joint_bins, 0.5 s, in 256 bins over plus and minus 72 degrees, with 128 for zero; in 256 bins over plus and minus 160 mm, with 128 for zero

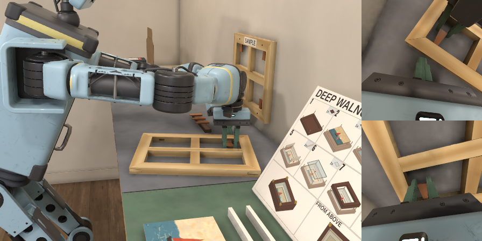R joints 111 28 -92 77 -93 86 152, 589 -178 15, 0 -3 -100, -97 23 0, 23. L joints 93 4 -62 58 -102 71 -39, 622 -71 19, 7 -56 -82, -99 -13 0, 0. Torso joints 419. Base. Camera 205 -1249 459, 19 93 -30, 98 -20 1

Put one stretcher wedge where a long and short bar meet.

126 131 131 130 129 123 127 28 127 128 128 129 128 127 128 0 128 128 128 128
